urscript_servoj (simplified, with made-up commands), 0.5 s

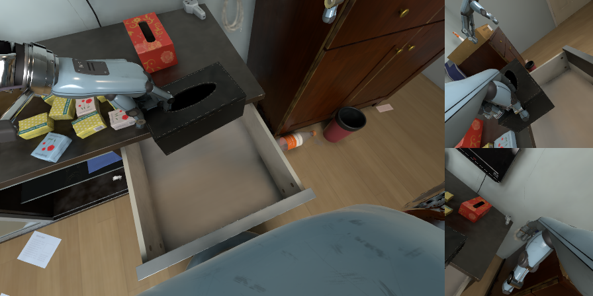R joints 14 91 50 134 81 -85 48, 523 -292 856, 0 0 -100, 100 0 0, 108, tips 16 23 126, 25 155 127, 7 155 127, -11 156 122, -28 156 103. L joints 66 59 -24 124 93 -75 -16, 500 30 700, -3 9 -100, -11 99 9, 9, tips 18 -63 127, 17 -107 127, 7 -69 77, -10 -63 58, -22 -62 51. Torso joints 90. Camera 241 -24 1011, 39 -16 -91, -39 -92 0
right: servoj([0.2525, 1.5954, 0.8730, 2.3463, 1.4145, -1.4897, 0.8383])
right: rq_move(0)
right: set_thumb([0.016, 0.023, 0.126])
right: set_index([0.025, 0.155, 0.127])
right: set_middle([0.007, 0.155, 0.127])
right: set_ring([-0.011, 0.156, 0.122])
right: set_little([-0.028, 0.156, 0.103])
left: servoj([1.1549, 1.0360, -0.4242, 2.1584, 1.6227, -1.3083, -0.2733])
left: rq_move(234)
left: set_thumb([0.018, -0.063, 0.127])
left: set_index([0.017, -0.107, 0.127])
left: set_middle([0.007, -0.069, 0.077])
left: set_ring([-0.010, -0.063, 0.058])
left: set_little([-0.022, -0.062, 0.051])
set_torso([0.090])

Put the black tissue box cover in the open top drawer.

right: servoj([0.2523, 1.5960, 0.8746, 2.3479, 1.4138, -1.4924, 0.8395])
left: servoj([0.8769, 1.0716, -0.4033, 2.1263, 1.6639, -1.2624, -0.6345])
left: rq_move(255)
left: set_thumb([0.016, -0.069, 0.127])
left: set_index([0.018, -0.099, 0.125])
left: set_middle([0.008, -0.069, 0.074])
left: set_ring([-0.010, -0.064, 0.058])
left: set_little([-0.021, -0.062, 0.051])
